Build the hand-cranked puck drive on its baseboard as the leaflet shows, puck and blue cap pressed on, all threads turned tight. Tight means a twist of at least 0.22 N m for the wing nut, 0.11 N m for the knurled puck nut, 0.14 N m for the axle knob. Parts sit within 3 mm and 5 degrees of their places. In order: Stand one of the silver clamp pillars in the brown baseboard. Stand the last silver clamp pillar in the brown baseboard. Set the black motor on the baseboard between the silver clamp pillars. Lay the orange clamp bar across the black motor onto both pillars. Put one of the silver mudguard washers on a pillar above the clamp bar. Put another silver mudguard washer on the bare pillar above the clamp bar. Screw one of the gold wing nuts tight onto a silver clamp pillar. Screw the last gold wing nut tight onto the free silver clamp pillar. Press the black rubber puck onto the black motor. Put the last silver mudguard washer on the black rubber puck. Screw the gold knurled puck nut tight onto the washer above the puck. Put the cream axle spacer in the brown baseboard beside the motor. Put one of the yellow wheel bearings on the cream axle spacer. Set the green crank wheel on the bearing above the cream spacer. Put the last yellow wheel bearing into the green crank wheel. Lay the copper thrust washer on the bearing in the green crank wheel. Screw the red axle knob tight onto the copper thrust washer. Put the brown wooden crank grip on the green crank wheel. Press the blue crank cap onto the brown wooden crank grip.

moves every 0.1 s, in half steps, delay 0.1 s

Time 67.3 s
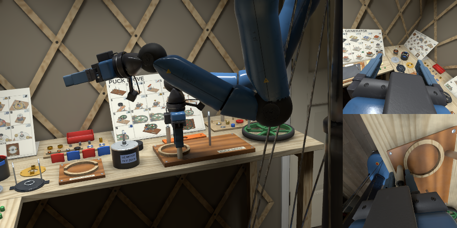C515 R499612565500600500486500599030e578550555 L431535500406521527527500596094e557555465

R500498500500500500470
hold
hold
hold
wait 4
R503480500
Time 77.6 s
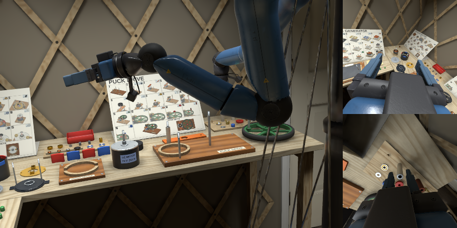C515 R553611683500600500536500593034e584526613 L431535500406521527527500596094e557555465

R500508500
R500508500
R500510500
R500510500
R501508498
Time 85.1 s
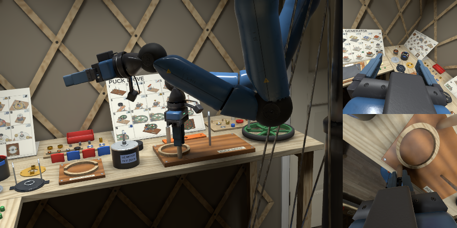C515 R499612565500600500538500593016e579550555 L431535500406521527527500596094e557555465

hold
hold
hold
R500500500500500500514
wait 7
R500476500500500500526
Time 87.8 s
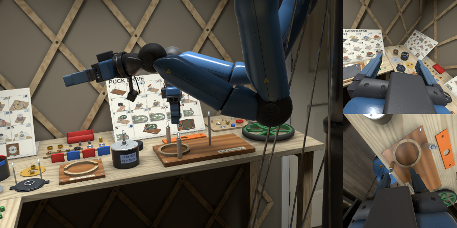C515 R498592574500600500508500600056e575548559 L431535500406521527527500596094e557555465

B513511516
B521519526
B527524532
B529526534
B526523531
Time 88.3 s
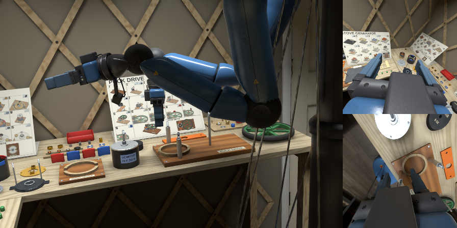C515 R475592565500600500498500600056e554548556 L417535484404521517518500598094e546555461

B520518525
B511510515
hold
hold
hold
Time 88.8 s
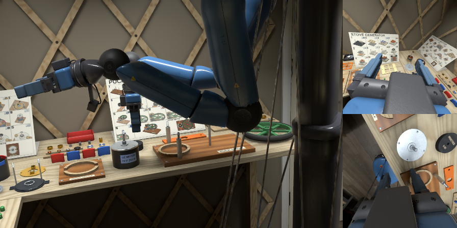C515 R465592558500600500493500600056e543548554 L410535474403521513513500599094e540555459

hold
hold
hold
hold
hold
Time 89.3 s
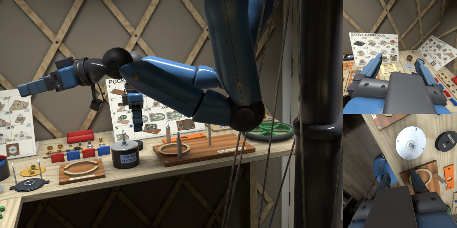C515 R464592558500600500493500600056e543548554 L409535475403521513513500599094e540555459

hold
hold
R498504506497494500500 L505508511495504497462
R494508513493486503500 L504522522491510491500
R493512520492478504500 L506534536488516486500
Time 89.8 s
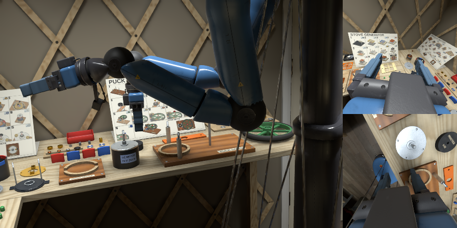C515 R465593560499600498488502599056e543548555 L411537477404524515516503599087e540555458

R494516525490474507500 L511540547484522484500
R494518530487470508500 L517544552483524483500
R494518530489468509500 L519544553481526482500
R494518530489468512500 L517544552482526484500
R491518530489468512500 L516544550482526484500
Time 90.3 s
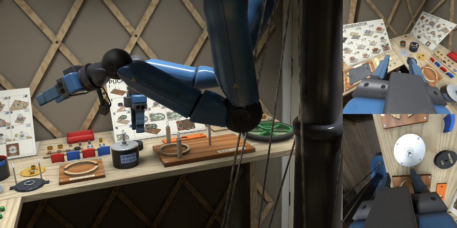C515 R463598567493599486460510591056e544549559 L415549491414542530539514591056e537555458

R491518530489470512500 L516544550482528484500
R491516530491470513500 L516544550483530486500
R491516530491470516500 L517544549483528486500
R491516530493470517500 L518542547482528487500
R494516530493470517500 L520542548482530487500
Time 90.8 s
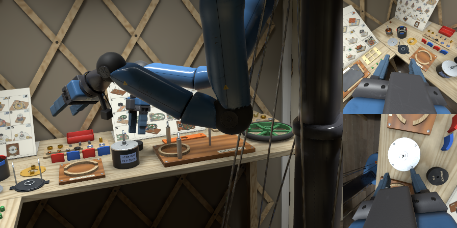C515 R460603576486596474434511574056e544548565 L420561504431559542564522574056e531556458

R492516529494470518500 L520542548485530487500
R492516529494472518500 L518542547485530487500
R491516526494476518500 L516540546485530490500
R493512520497482515500 L516540546485532490500
R497506515499486512500 L519540546485532490500
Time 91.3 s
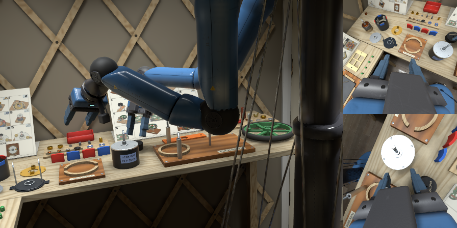C515 R458607583478591465417502556056e543546570 L424573518452572550585523548056e523556461

R500502507 L520540544485532490500
L519540543487532491500
L518538544487532491500
L518538544487532491500
L519538543489532492500
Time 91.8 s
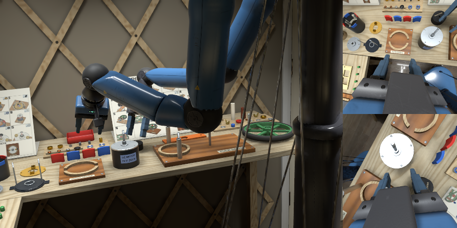C515 R458607584477591464415500553056e543546570 L429583529472581551596520520056e516556464

L519538543489534492500
R500500500 L519538543489534492500
L517538542491534491500
L517538542491534491500
L517536542491534491500
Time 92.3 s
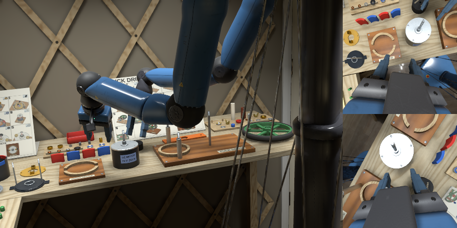C515 R458607584477591464415500553056e543546570 L435595542497588547598512483056e503553473

L520536541491534491500
L518536540493532493500
L517534539493532493500
L516532536494530491500
L512524528497524493500
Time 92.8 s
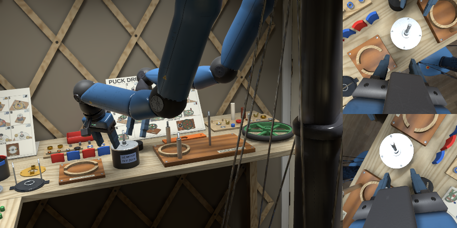C515 R458607584477591464415500553056e543546570 L439605553518591538588502453056e493548483

L507516517498516496500
L504506508
L503500502500502500500
hold
hold
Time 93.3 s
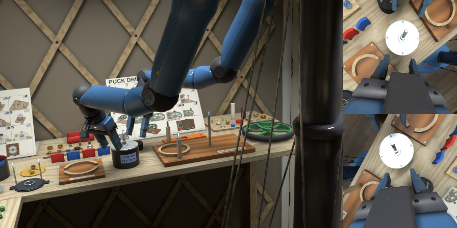C515 R458607584477591464415500553056e543546570 L441607555523590536585500447056e490547486

hold
hold
L498500499
hold
hold
L500498500
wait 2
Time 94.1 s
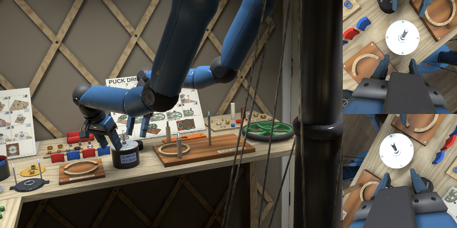C515 R458607584477591464415500553056e543546570 L440607555523590536585500447056e490547486

R500502500 L500502500
R498506499 L500506500
R500510497 L500510500
R500510497 L502512501
R500510497 L502510501
R498510499 L502510501
